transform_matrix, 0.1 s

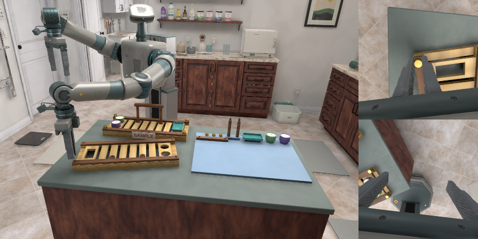R 603 1 318, 0 0 -100, 0 -100 0, 128. L 792 400 79, 0 0 -100, -67 -74 0, 17. Base. Camera 1192 1304 636, -70 -59 -40, -66 75 2
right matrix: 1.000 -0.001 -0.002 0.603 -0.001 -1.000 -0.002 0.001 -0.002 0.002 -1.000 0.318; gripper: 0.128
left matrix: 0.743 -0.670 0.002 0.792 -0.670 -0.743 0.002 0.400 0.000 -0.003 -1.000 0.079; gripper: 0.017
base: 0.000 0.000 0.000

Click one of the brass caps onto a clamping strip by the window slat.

right matrix: 1.000 -0.001 -0.001 0.603 -0.001 -1.000 -0.003 0.001 -0.001 0.003 -1.000 0.318
left matrix: 0.743 -0.670 0.002 0.788 -0.670 -0.743 0.003 0.403 0.000 -0.004 -1.000 0.076; gripper: 0.000
